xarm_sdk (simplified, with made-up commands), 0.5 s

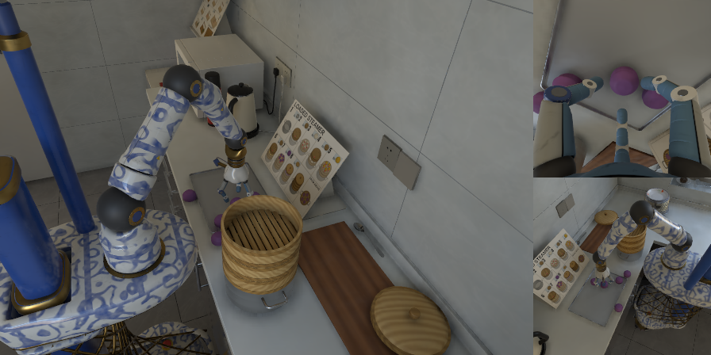R 430 255 58, -1 0 -100, 100 6 -1, 61, tips 0 -39 147, 33 20 146, -33 19 147. Base. Camera 121 -741 968, 31 72 -62, 93 -37 3
arm.set_servo_cartesian([430.0, 255.5, 58.5, -179.5, 0.1, 93.7])
arm.set_gripper_position(368)
arm.move_thumb(0.0, -38.7, 146.7)
arm.move_index(33.5, 19.5, 146.4)
arm.move_middle(-33.5, 19.5, 146.6)
base.move(0.0, 0.0, 0.0)

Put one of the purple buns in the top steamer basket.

arm.set_servo_cartesian([430.6, 257.0, 42.0, -179.7, -0.1, 93.7])
arm.set_gripper_position(360)
arm.move_thumb(0.0, -37.2, 146.7)
arm.move_index(33.3, 19.7, 146.7)
arm.move_middle(-33.4, 19.7, 146.8)
base.move(0.1, -0.1, 0.0)
